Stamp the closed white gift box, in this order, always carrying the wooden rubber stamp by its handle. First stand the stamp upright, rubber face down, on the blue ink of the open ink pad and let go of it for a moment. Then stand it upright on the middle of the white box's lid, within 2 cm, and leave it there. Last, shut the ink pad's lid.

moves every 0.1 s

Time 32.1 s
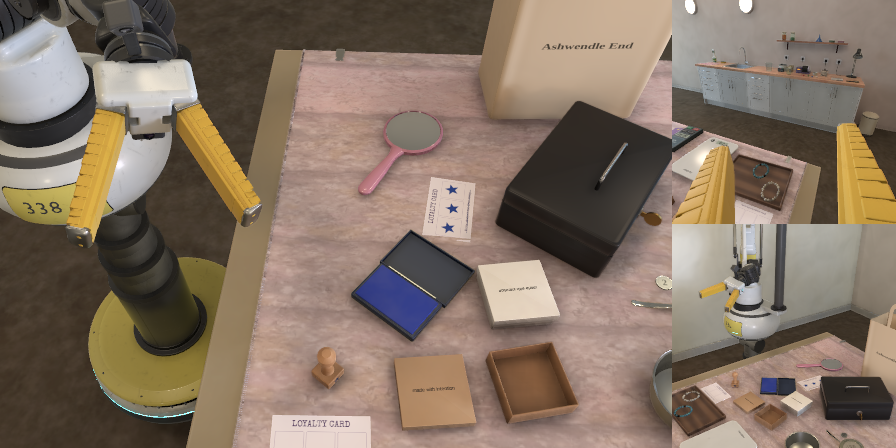C552 R462595323526524407408477468111e386506423

hold
R500502500
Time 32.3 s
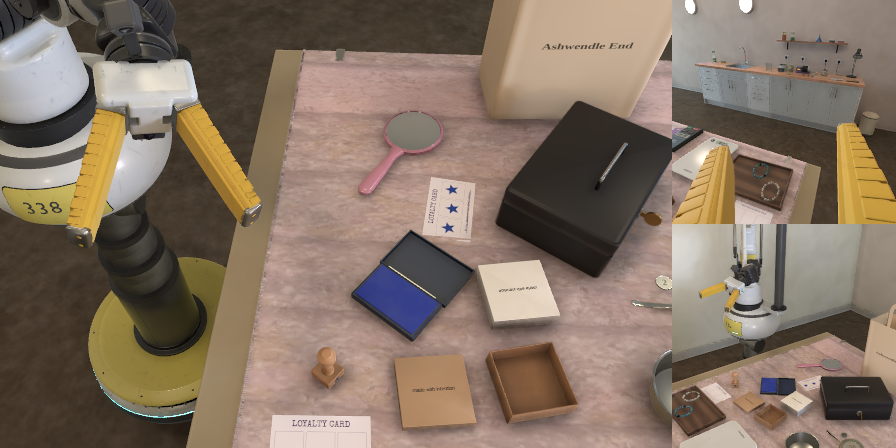C552 R462595323526524407408477468111e386506423

R500507500e500507500
R500514500e499514501
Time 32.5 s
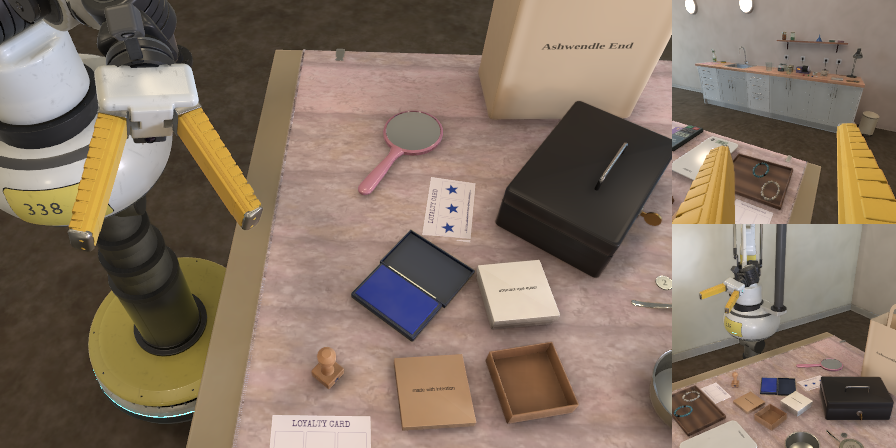C552 R462597323526524407408477468111e387507423

R500520500e500520500
R500525500e504522497
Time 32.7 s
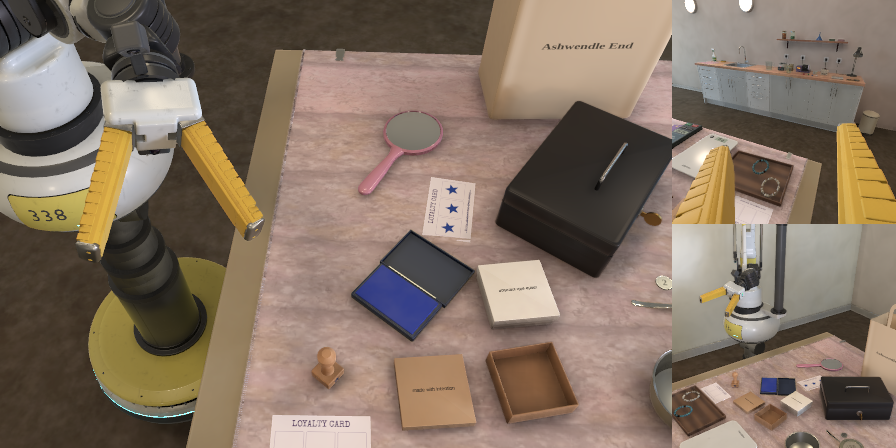C552 R462602323526524407408477468111e387511423

R501527500e505523496
R501524500e502522499
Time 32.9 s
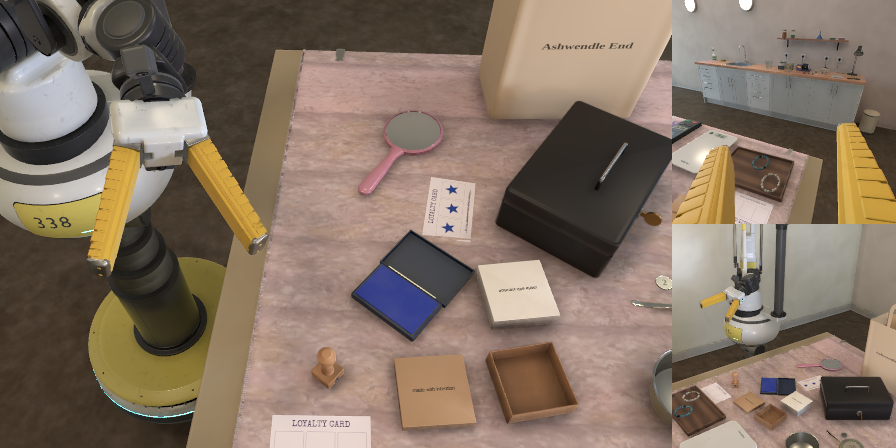C552 R462606323526524407408477468111e388516422

R500521500e499521501
R499520500e498520501
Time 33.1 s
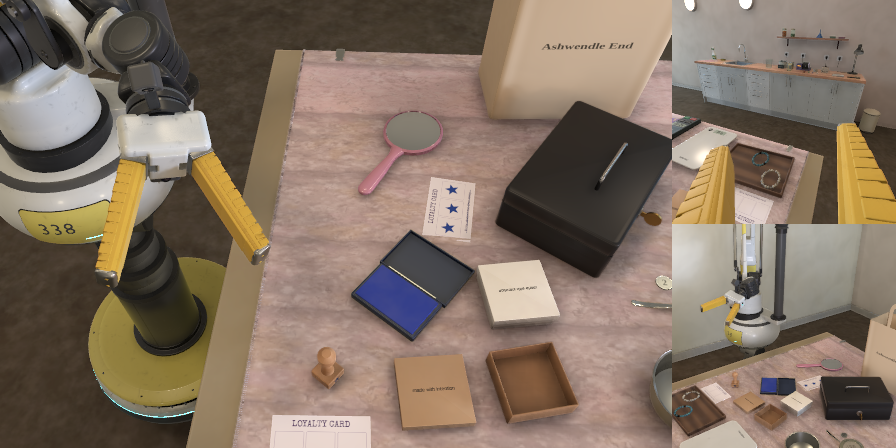C552 R462612323526524407408477468111e389521422

R500520500e498520501
R500520500e498521501
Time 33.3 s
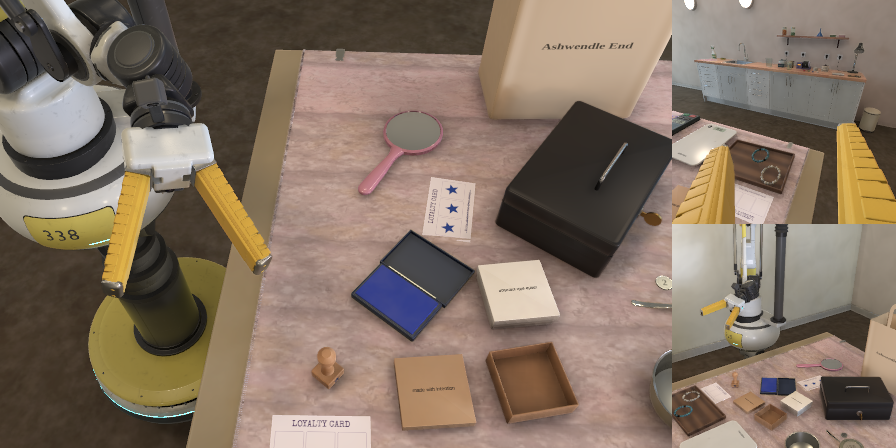C552 R462616323526524407408477468111e389525422

R500521500e499522501
R499522500e500522500
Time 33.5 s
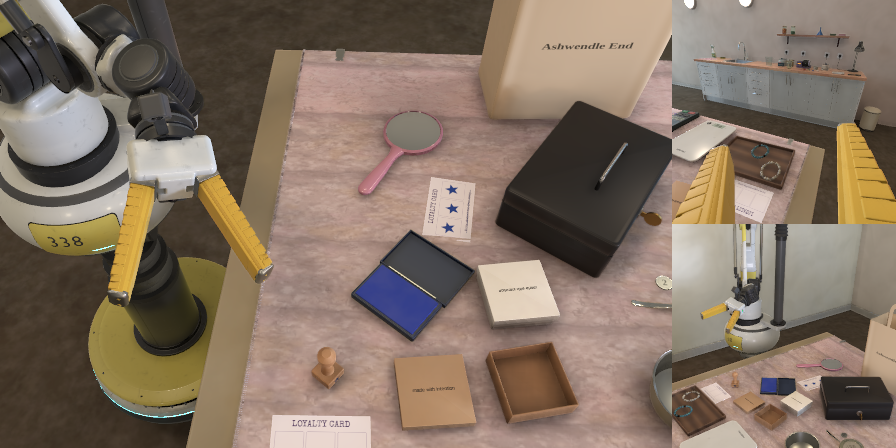C552 R462621323526524407408477468111e388529422

R500522500e500522500
R500521500e499522501
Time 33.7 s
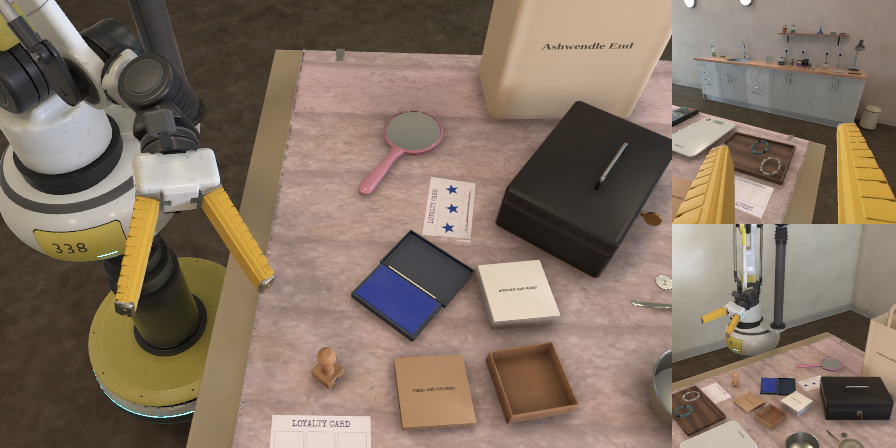C552 R462625323526524407408477468111e388534422

R500520501e498522502
R500517500e494521504
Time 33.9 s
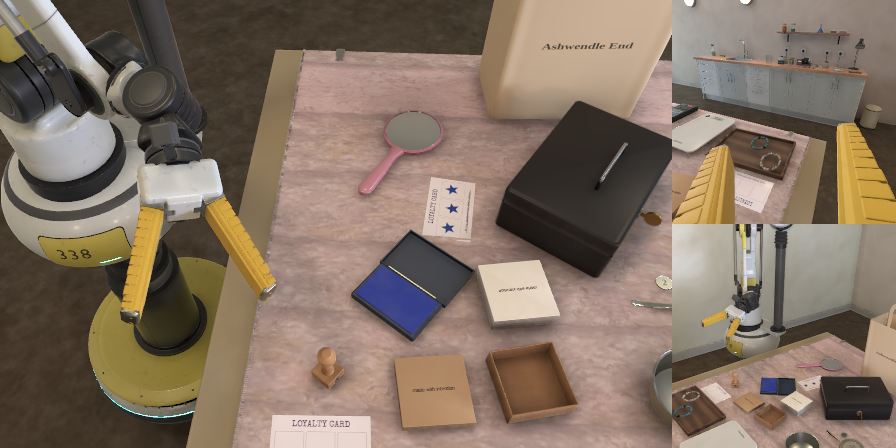C552 R462630323526524407408477468111e388539422

R500511500e493516505
hold
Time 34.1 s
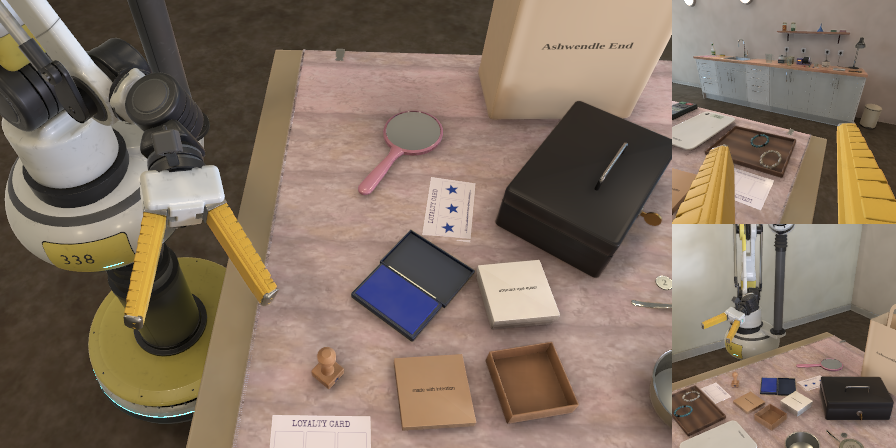C552 R462631323526524407408477468111e386543423

hold
hold
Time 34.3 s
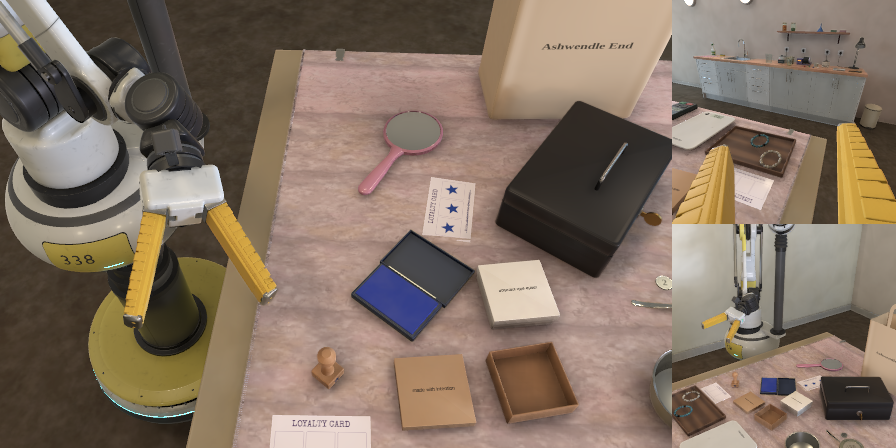C552 R462631323526524407408477468111e386543424

hold
hold
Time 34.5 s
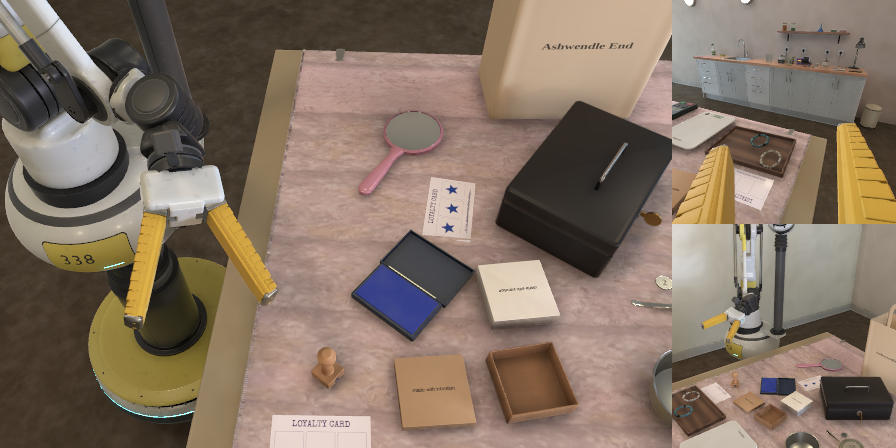C552 R462631323526524407408477468111e386543424

R506506503502499500460
R513512506504497499460
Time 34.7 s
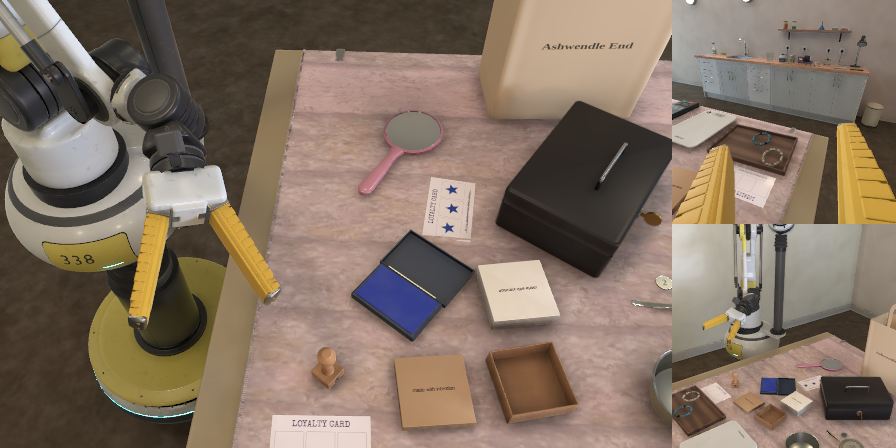C552 R464633324527526407408478467111e387543423

R520519509507495499460
R524525511511492499500
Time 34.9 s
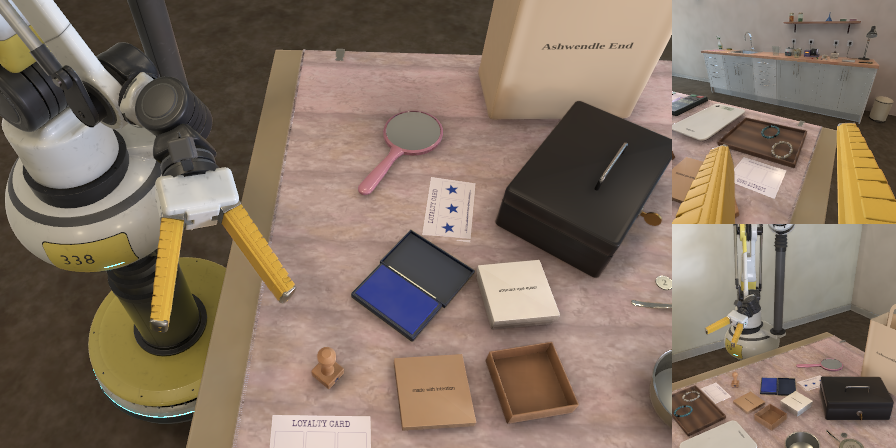C552 R468637325531530410409480462111e389543422

R525528512514491499500
R525528513515490499460
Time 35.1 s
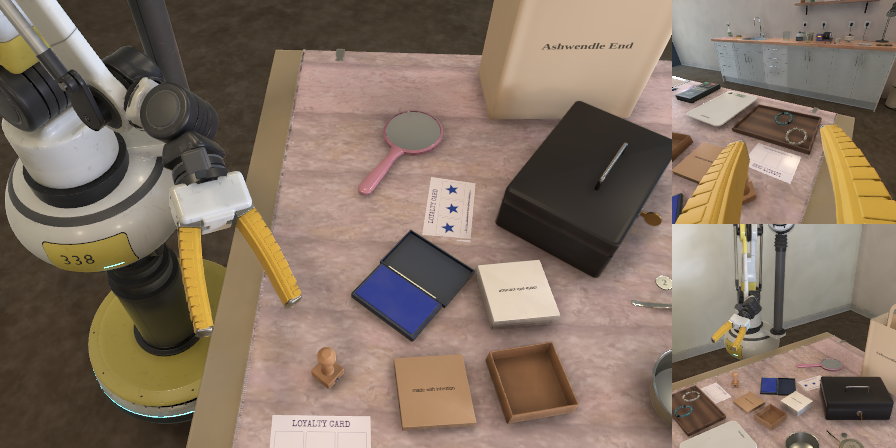C552 R473643328537538415412486455072e392543420

R524529513516489500480
R523530513516490501500
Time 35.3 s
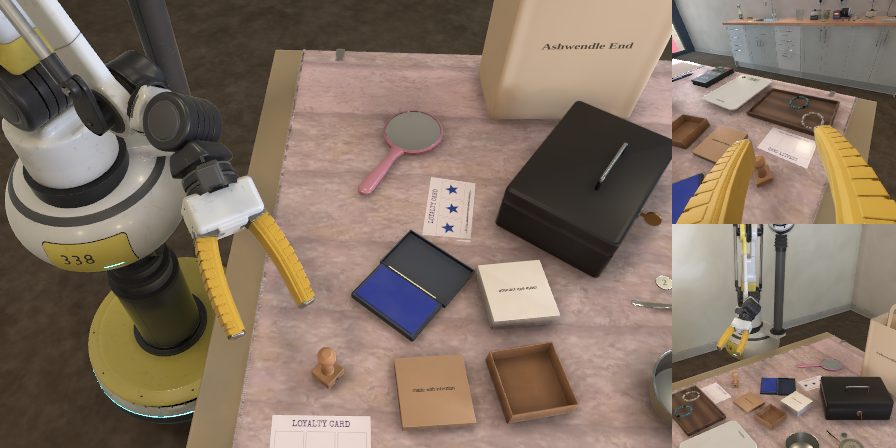C552 R477648330542545421415489449071e394544419

R522530512515491501500
R521529512513492501500
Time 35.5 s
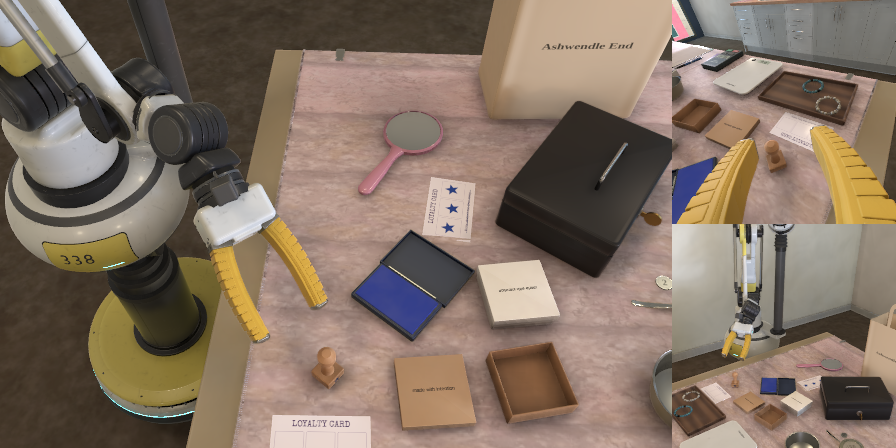C552 R483655333547554430419496442063e397544416

R515523509509494501500
R510517507506496501500
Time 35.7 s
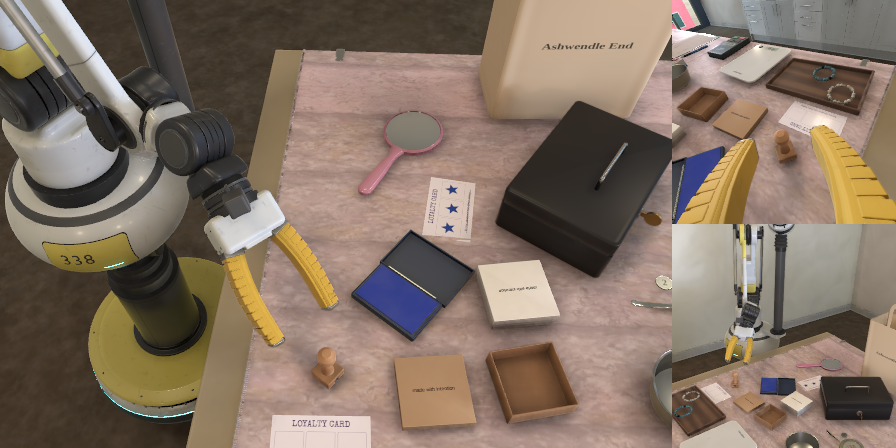C552 R486660335549558435421499439063e400545414

R505509503
hold
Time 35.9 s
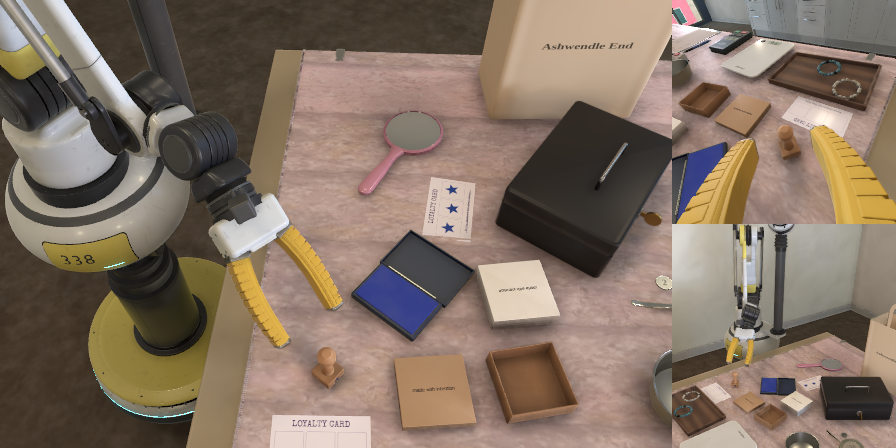C552 R487661335550559436422499438063e402546413

R500500500501500500500
hold
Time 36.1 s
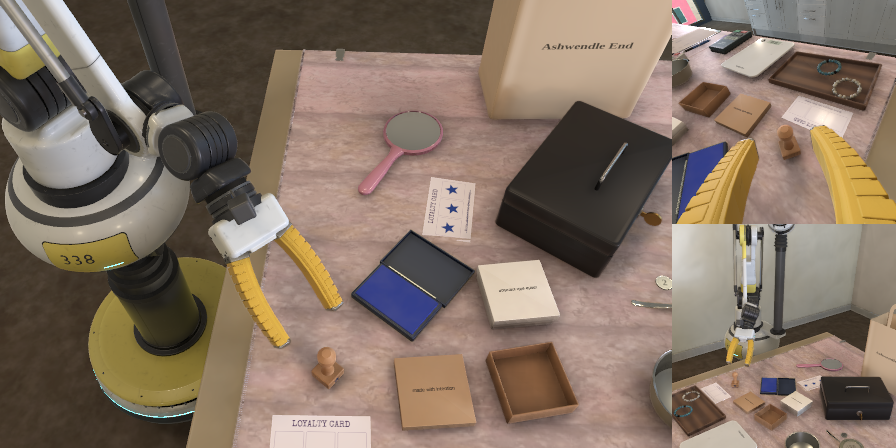C552 R487661335550559437422500438063e402546413

R501501499
R504506495
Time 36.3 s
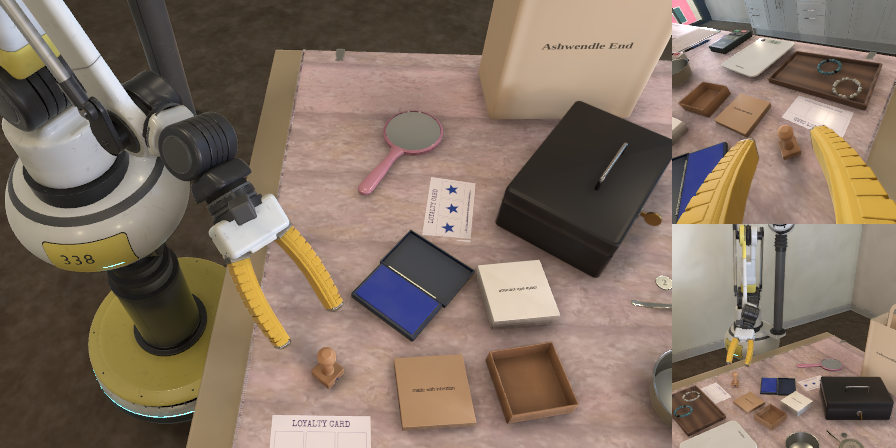C552 R487662335550559437422500438063e402546413

R508511490
R511516485
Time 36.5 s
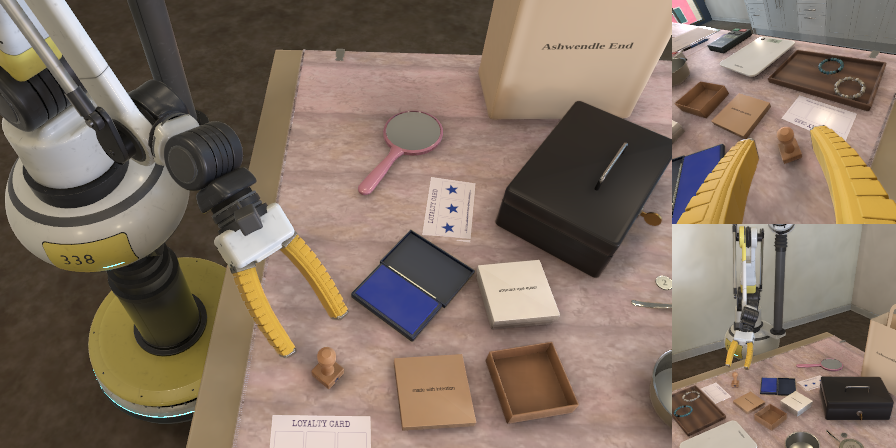C552 R489665332550559437422500438063e405547410

R512517483
R510515486
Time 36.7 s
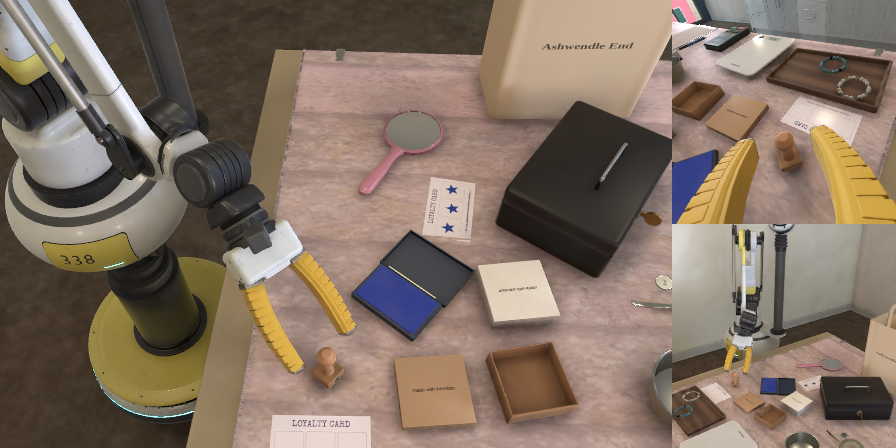C552 R492668329550559437422500438063e410550406

R508512490
R504506495
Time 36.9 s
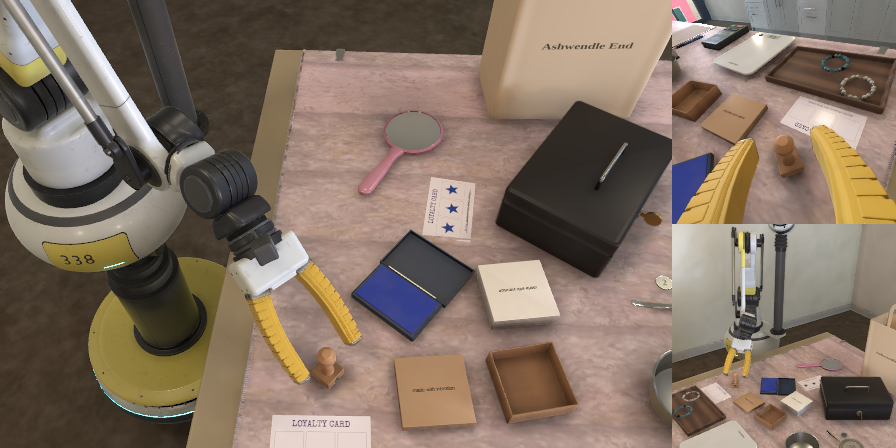C552 R493670327550559437422500438063e414552403

R502502498
hold
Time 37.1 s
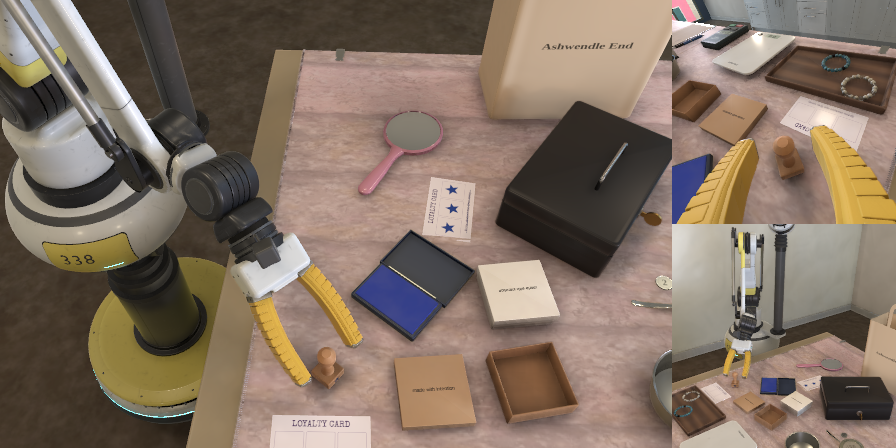C552 R493671327550559437422500438063e414552402

hold
R500500500500500500460
R500500500500500500460
R500500500500500500460
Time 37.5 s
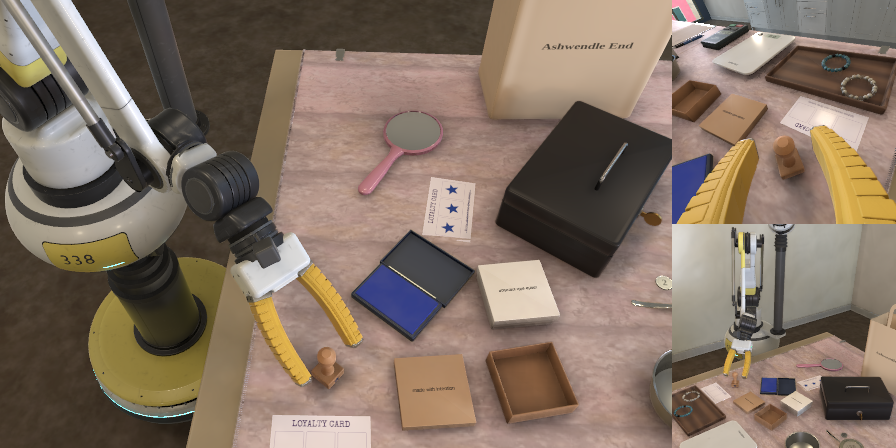C552 R493671327550559437422500438063e414552402

hold
hold
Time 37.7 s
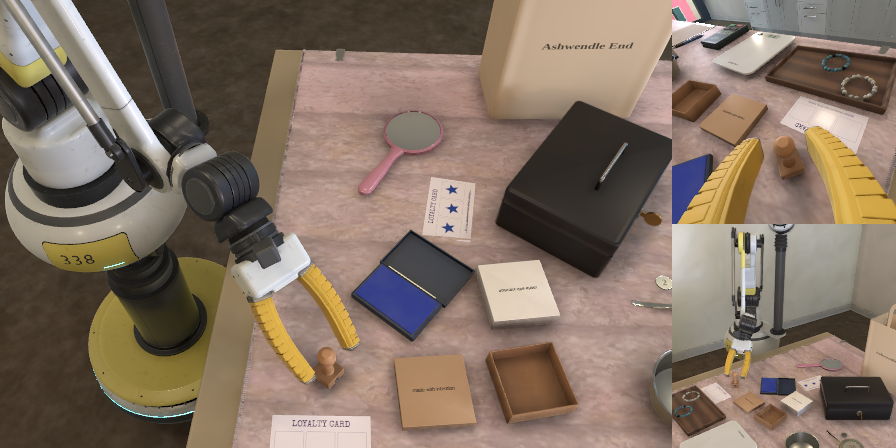C552 R493671327550559437422500438040e414552402

R500500500500500500466
hold
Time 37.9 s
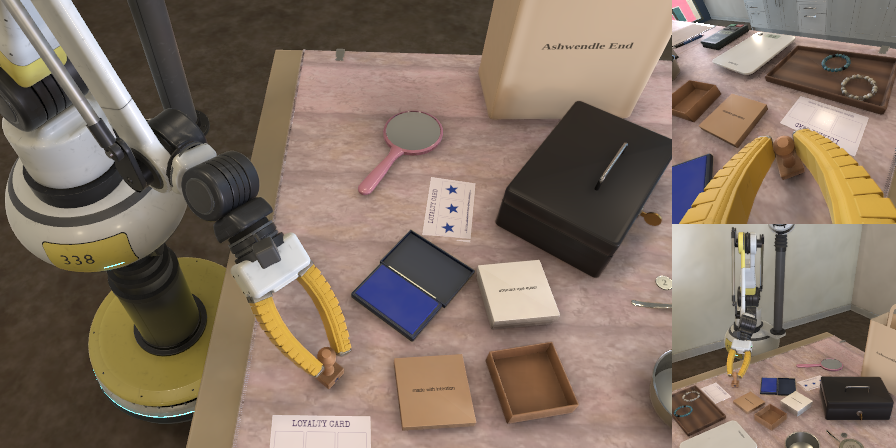C552 R493671327550559437422500438024e414552402

hold
hold
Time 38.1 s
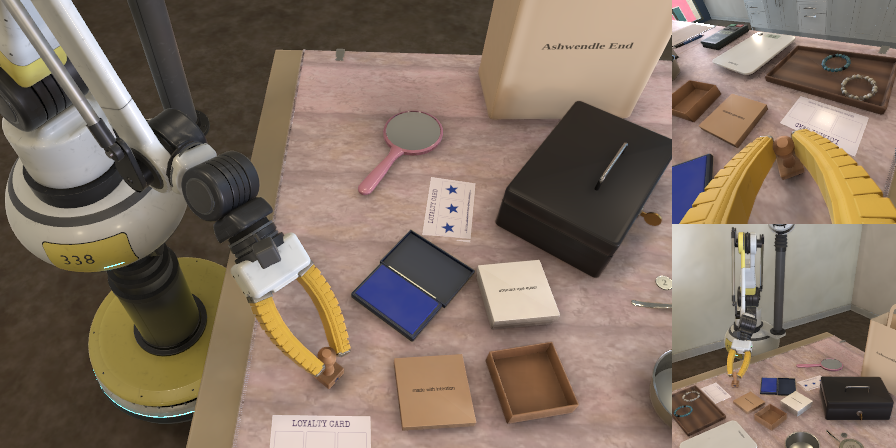C552 R493671327550559437422500438021e414552402

hold
R500499500
R501491501500500500496
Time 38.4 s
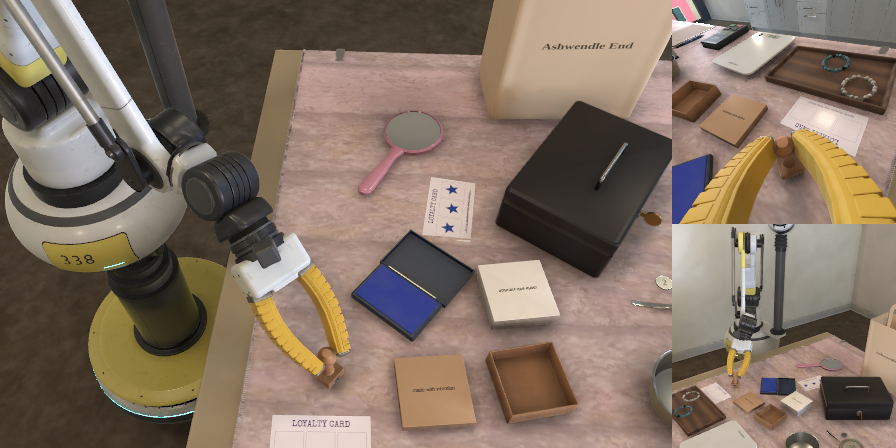C552 R493670327550559437422500438020e414552402

R503482503
R507473510500498500500
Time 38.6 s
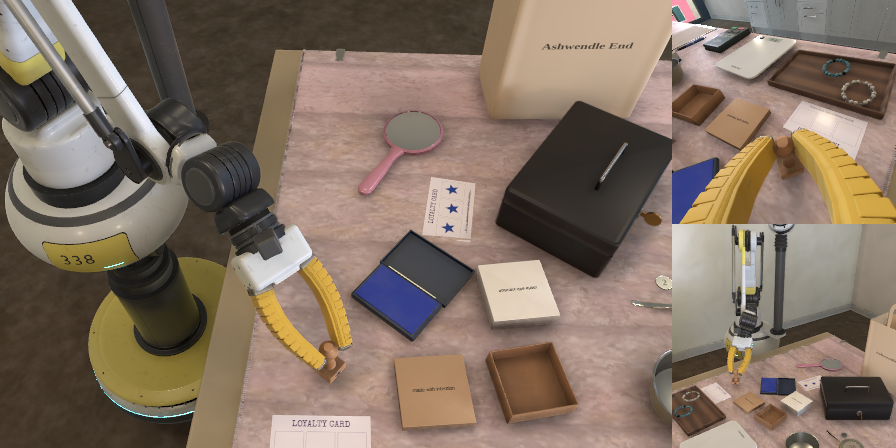C552 R494666327550560437422500438020e411550405

R514470516499496499500
R524475526499493499500
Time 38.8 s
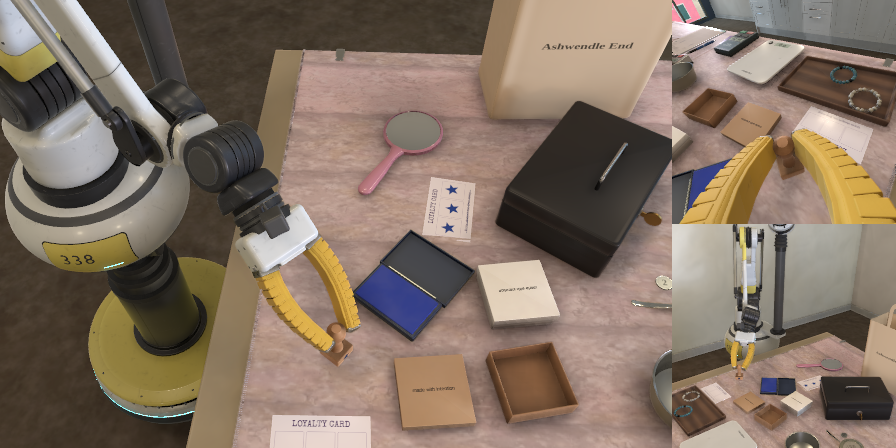C552 R498659331552560439424500435020e406548410

R531484534499490499500
R536494538500489499500
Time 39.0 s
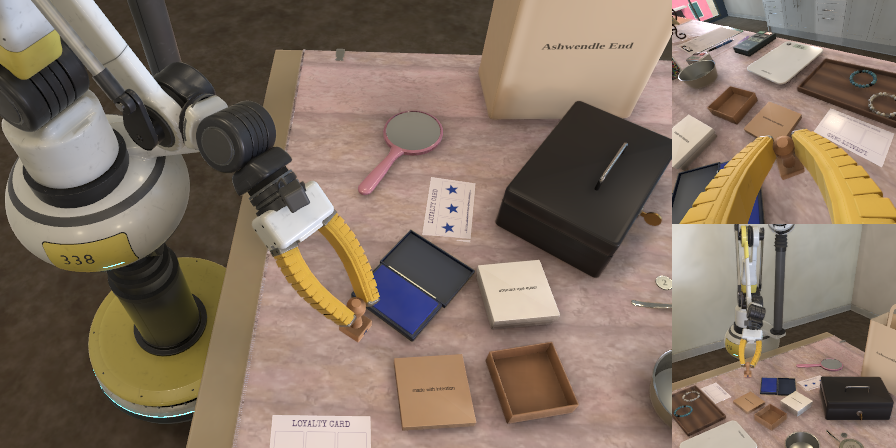C552 R505657339556559442428499430020e405547413

R536500539500488499500
R533507536500489500500
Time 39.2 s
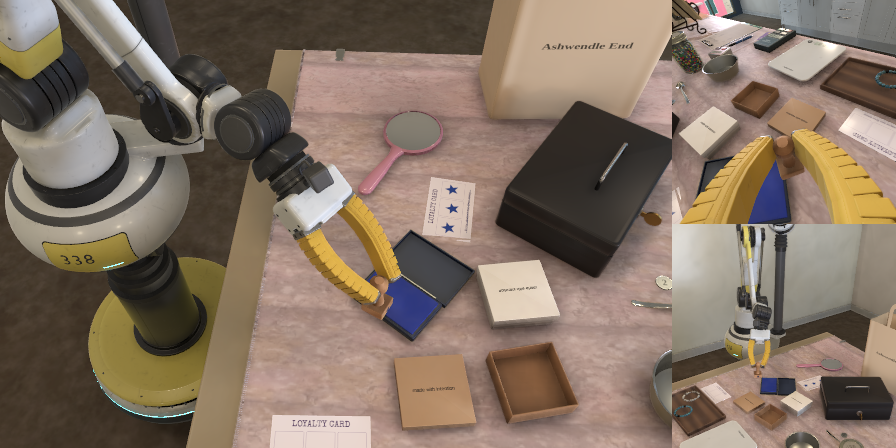C552 R512657346560559446434499425020e406547414

R528513530501492500500
R519515521501495500500
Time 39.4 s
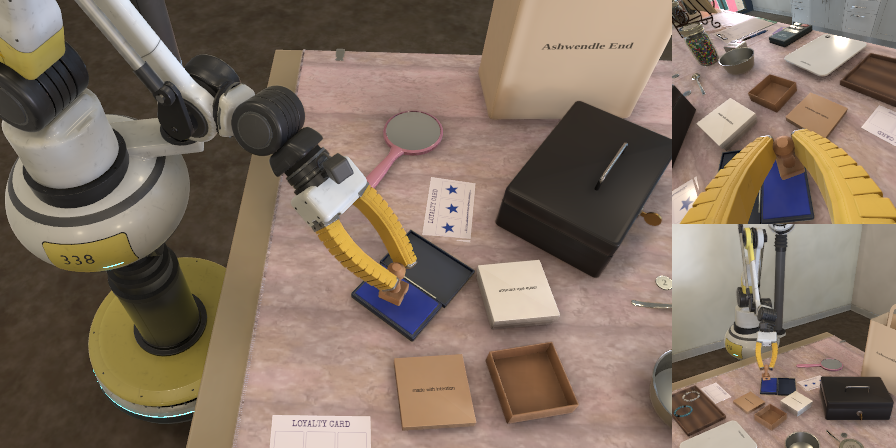C552 R517659351562559449437499422020e410548414

R510514511
R504509505
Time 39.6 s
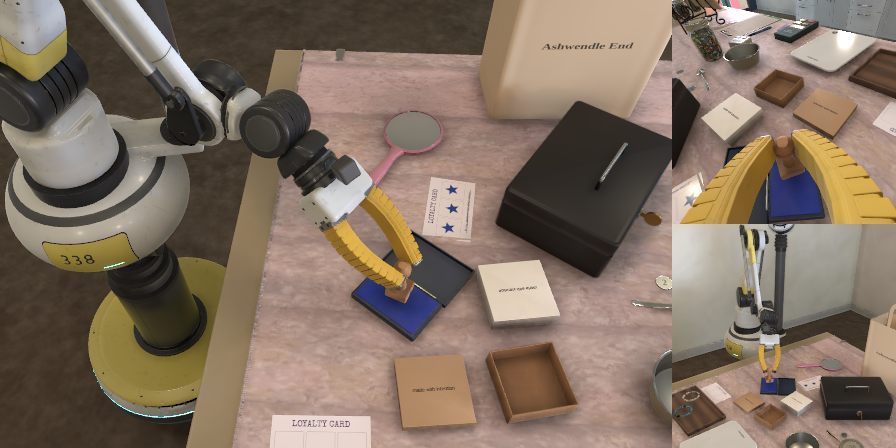C552 R519662354564559450439500421020e414549413

hold
hold
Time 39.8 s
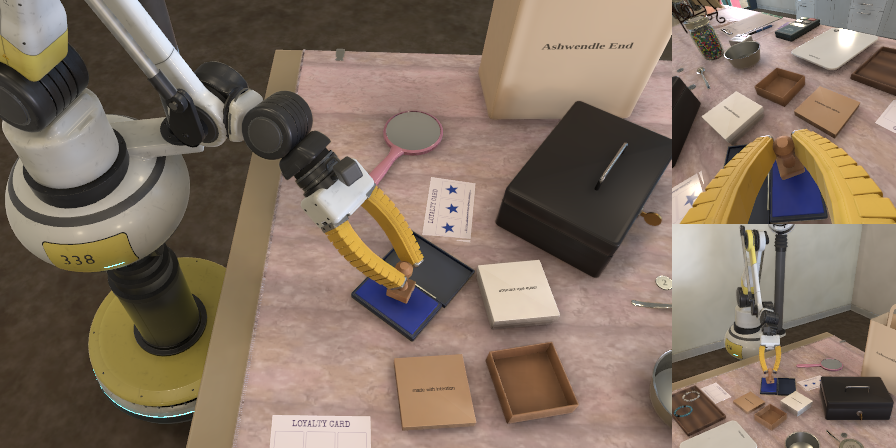C552 R520663354564559451439500421020e415550413

hold
R498504499
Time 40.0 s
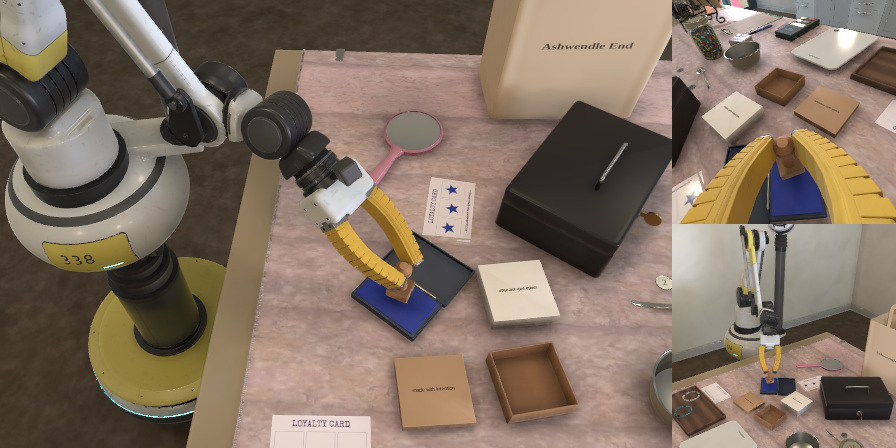C552 R519663354564559451439500421020e415550413

R497509499
R497511500
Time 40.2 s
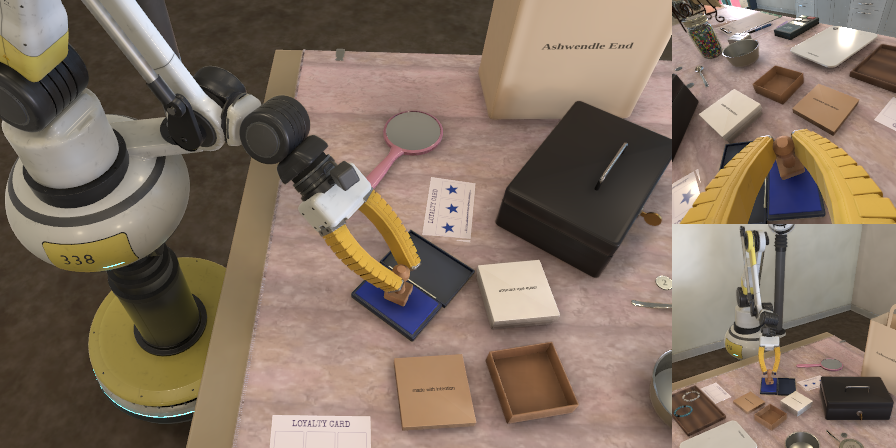C552 R519665354564559451439500421020e416550412

R498509500
R499505500
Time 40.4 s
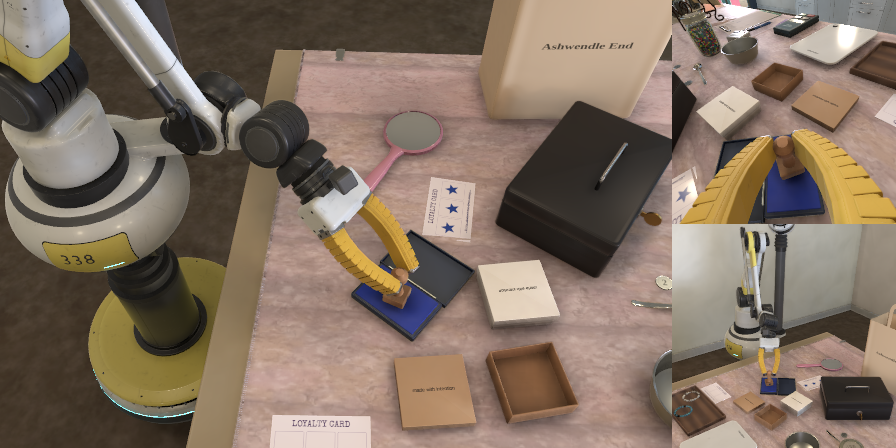C552 R518667354564559451439500421020e418551411

hold
hold
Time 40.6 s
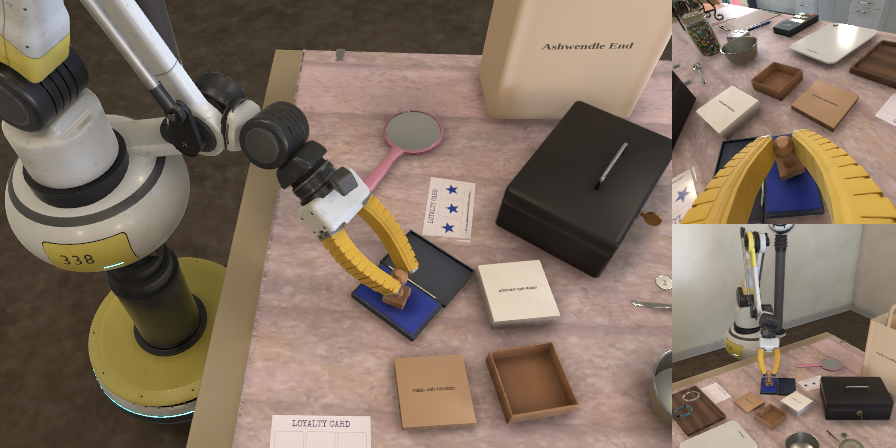C552 R518667354564559451439500421020e418551411

R500501500500500500535
hold
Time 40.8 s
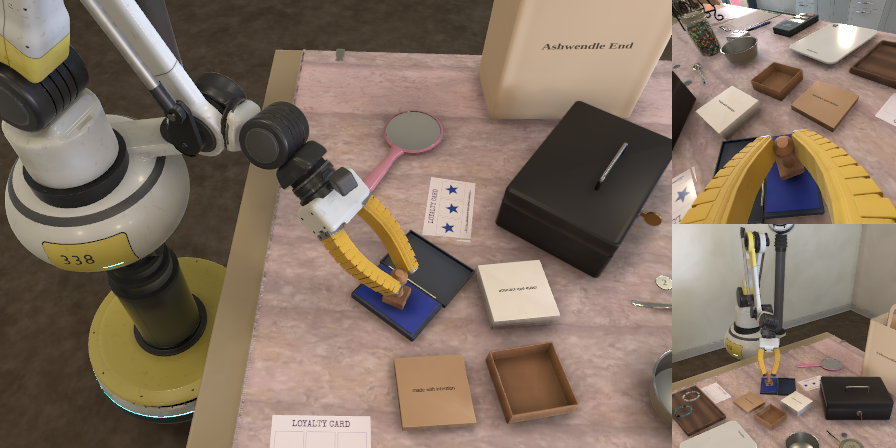C552 R518667354564559451439500421020e418551411

hold
hold
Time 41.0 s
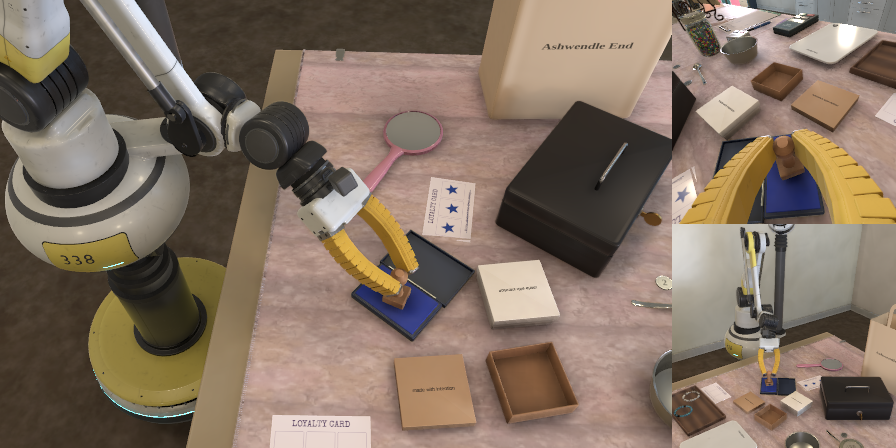C552 R518667354564559451439500421021e418551411

hold
hold
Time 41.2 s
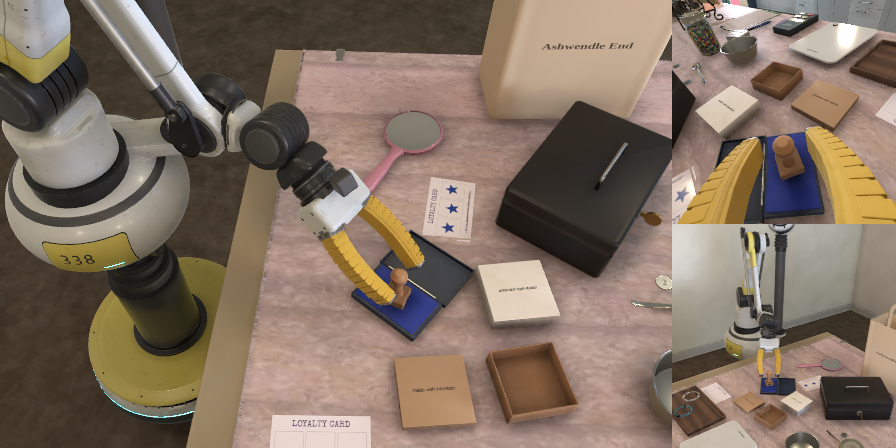C552 R518667354564559451439500421056e418552411

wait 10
R500500500500500500462
hold
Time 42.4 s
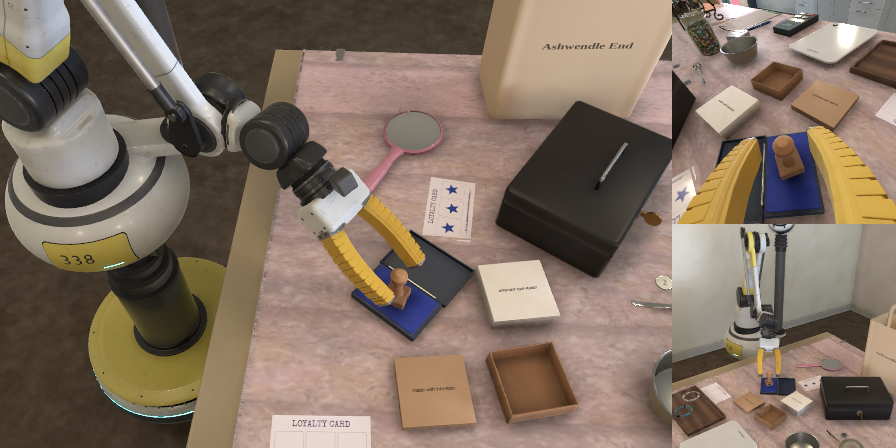C552 R518667354564559451439500421056e418551411

hold
hold
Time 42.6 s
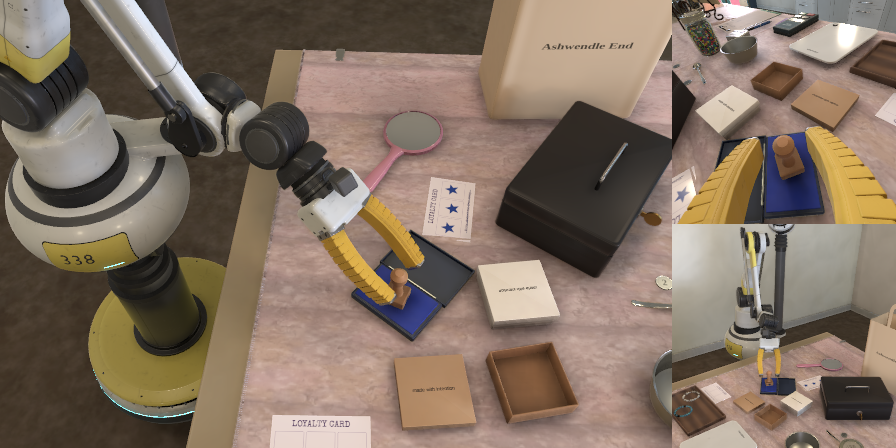C552 R518667354564559451439500421042e418551411

hold
hold
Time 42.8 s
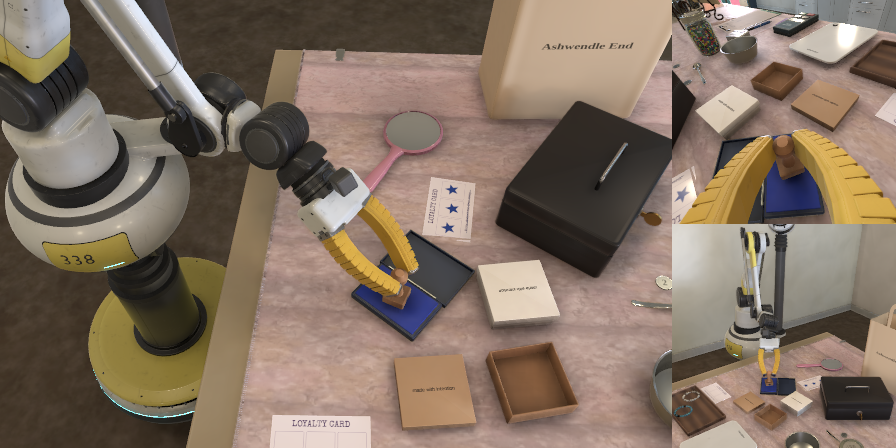C552 R518667354564559451439500421020e418551411

hold
hold
R500495500500500500496
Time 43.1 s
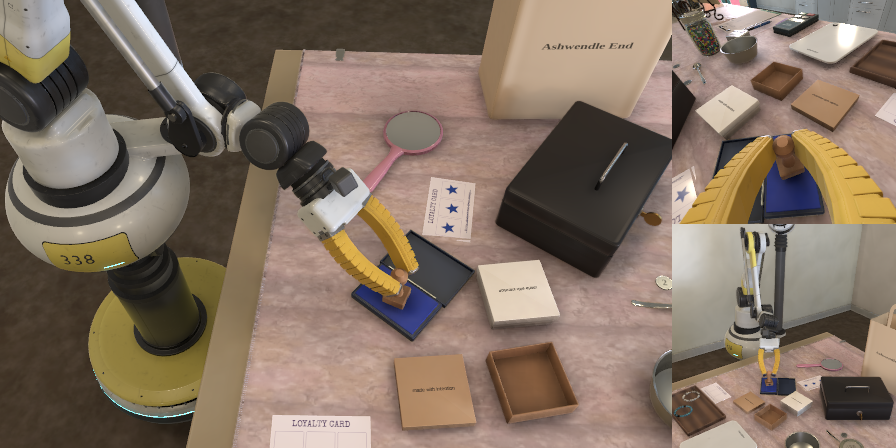C552 R518667354564559451439500421020e418551411

R502488500
R506479501
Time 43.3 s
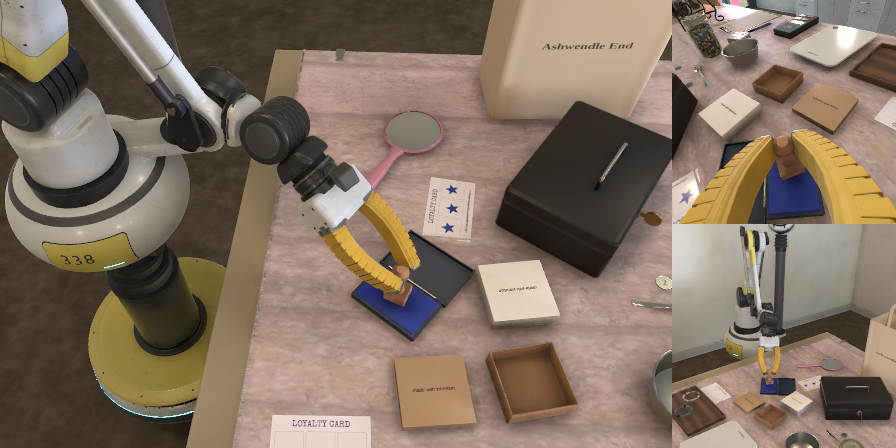C552 R519664354563560451439500421020e416550412

R513472501500499500500
R523472501500498500500
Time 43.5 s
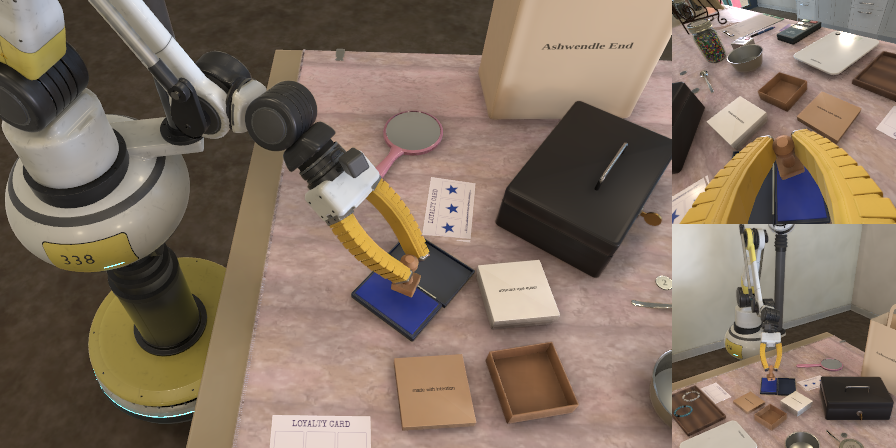C552 R521659354563560451439500421020e412549414

R534478501499497499500
R545486501499497499500
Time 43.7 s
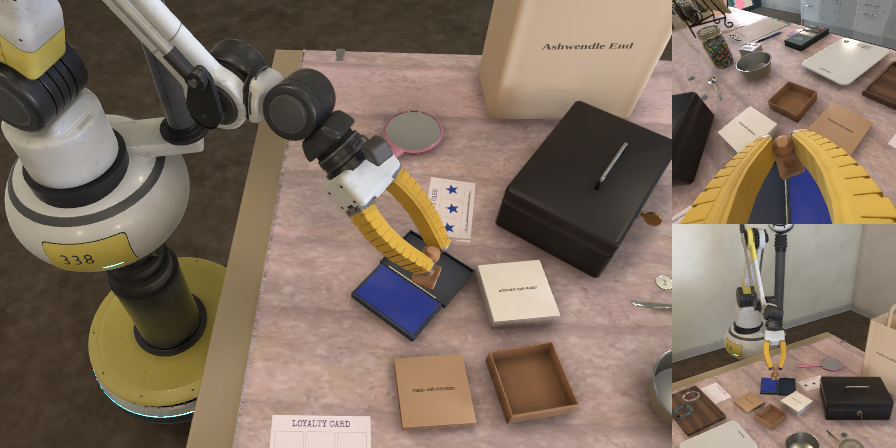C552 R528654354564560452440500420020e412548415

R549495502500496499500
R550500502500496499500
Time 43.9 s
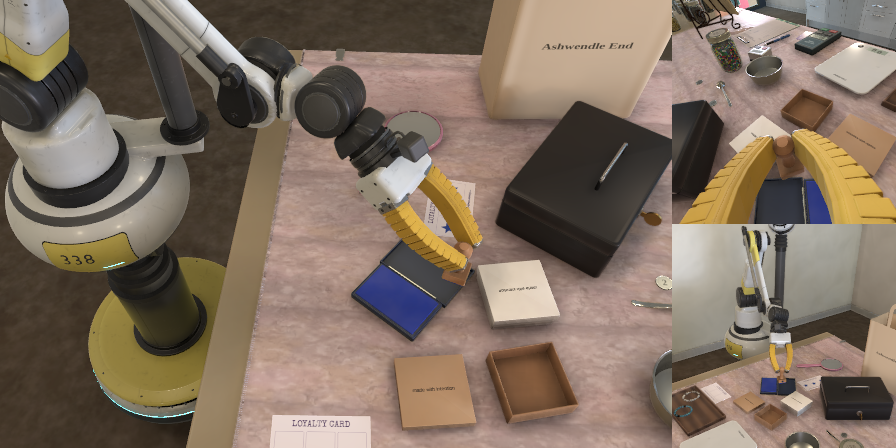C552 R540653354566560454443500418020e417550414

R550502501500496499500
R546505502500496499500
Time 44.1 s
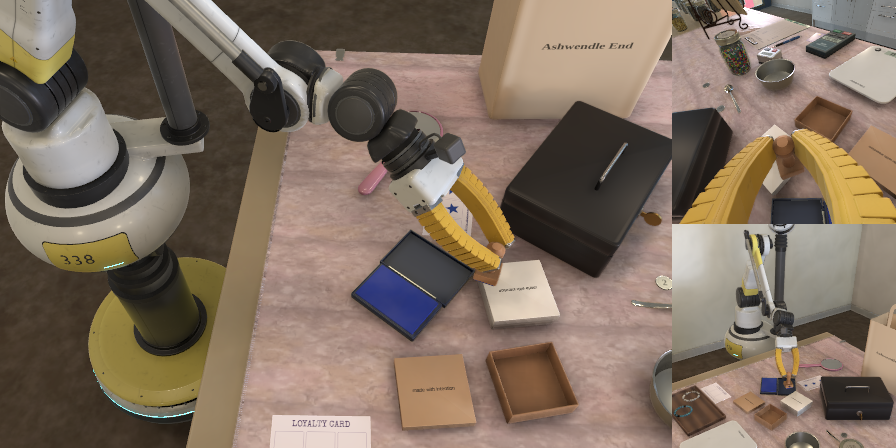C552 R551653354567560456445500416020e423554412

R538511502500497499500
R528514501500498499500
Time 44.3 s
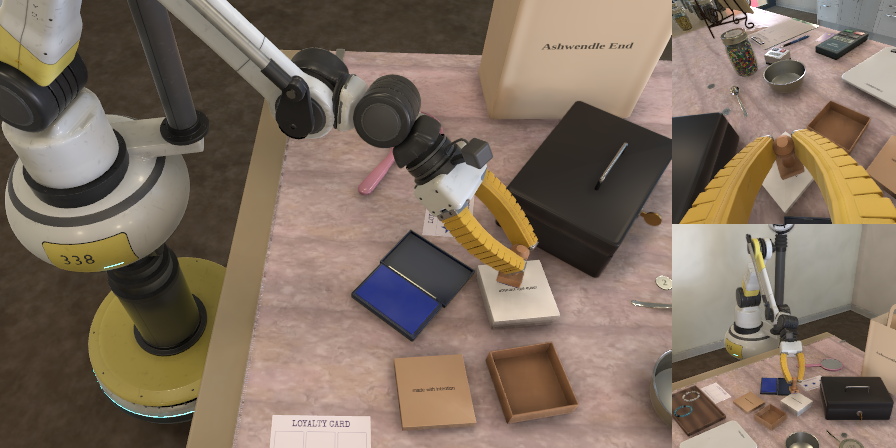C552 R558656355568559457447500415020e429557411

R517514501
R507510501500499500500
